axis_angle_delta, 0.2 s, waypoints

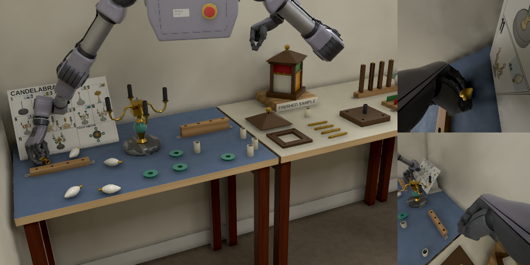R 395 -256 376, -21 25 -94, 66 75 5, 0, tips 15 41 124, 21 51 125, 5 49 125, -12 41 60, -27 39 55. L 148 650 20, -3 -29 -96, 80 -58 15, 28, tips 15 -25 124, 22 -68 125, 5 -68 125, -11 -40 67, -27 -38 60. Base. Camera -1531 -10 831, 92 1 -40, -1 -100 -5

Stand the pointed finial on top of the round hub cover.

right position: 0.0 0.0 0.0; thumb: 0.1 0.4 -0.1; index: 0.0 -0.2 -0.1; middle: 0.0 0.0 -0.1; ring: 0.0 0.0 0.0; little: 0.0 0.0 0.0
left position: 0.0 -0.1 -0.1; rotation: -0.74 -0.67 -0.09 0.2; gripper: 2.1; thumb: 0.0 -0.4 0.0; index: 0.0 0.4 0.0; middle: 0.0 0.5 0.0; ring: 0.0 0.0 0.0; little: 0.0 0.0 0.0
